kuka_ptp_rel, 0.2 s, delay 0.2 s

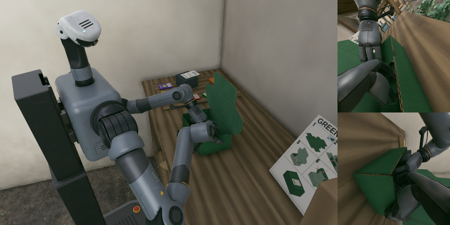R joints -2 51 -26 132 25 -46 -37, 522 -179 885, 68 -19 -71, 27 96 0, 52, tips 17 12 123, 27 81 125, 6 80 125, -16 80 121. L joints 27 13 -34 102 47 -77 -45, 523 -54 841, 20 -5 -98, 2 100 -5, 39, tips 17 -19 123, 26 -75 125, 6 -74 124, -15 -75 121. Torso joints 636. Base. Camera -70 -776 1613, 41 71 -57, 84 -53 -6

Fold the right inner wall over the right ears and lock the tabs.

R: PTP_REL {A1 2.60, A2 1.58, A3 0.38, A4 -1.33, A5 7.67, A6 -3.33, A7 0.58}
R: GRIP(38.1)
R: SET_thumb({thumb_x -0.4, thumb_y 1.2, thumb_z 0.5})
R: SET_index({index_x 0.0, index_y -1.9, index_z 0.0})
R: SET_middle({middle_x 0.0, middle_y 1.1, middle_z 0.0})
R: SET_ring({ring_x -0.2, ring_y -1.0, ring_z 0.0})
L: PTP_REL {A1 -0.05, A2 0.03, A3 0.00, A4 0.11, A5 -0.02, A6 -0.02, A7 0.03}
L: GRIP(23.7)
